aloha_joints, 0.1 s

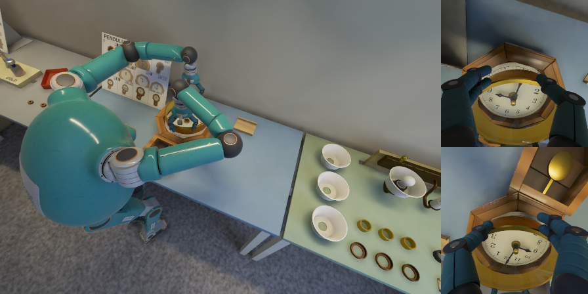R joints 105 56 -62 124 98 -97 -46, 383 -89 132, -2 -1 -100, -75 67 1, 76, tips 0 -46 145, 12 45 146, -12 50 146. L joints 108 42 -64 82 -92 99 7, 558 66 132, 2 2 -100, 57 -82 0, 76, tips 0 46 146, 12 -46 147, -12 -48 146. Torso joints 407. Base. Camera 32 -633 907, 43 37 -82, 72 -69 7
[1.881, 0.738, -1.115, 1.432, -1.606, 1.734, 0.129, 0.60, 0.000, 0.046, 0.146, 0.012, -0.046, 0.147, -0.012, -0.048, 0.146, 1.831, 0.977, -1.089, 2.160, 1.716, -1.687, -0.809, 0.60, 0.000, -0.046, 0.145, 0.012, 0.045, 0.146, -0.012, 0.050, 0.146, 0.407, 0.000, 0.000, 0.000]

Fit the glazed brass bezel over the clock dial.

[1.900, 0.690, -1.120, 1.366, -1.605, 1.726, -0.067, 0.48, 0.000, 0.045, 0.146, 0.012, -0.045, 0.147, -0.012, -0.044, 0.146, 1.862, 0.914, -1.100, 2.161, 1.717, -1.677, -0.557, 0.58, 0.000, -0.045, 0.145, 0.012, 0.045, 0.146, -0.012, 0.046, 0.146, 0.407, 0.000, 0.000, 0.000]
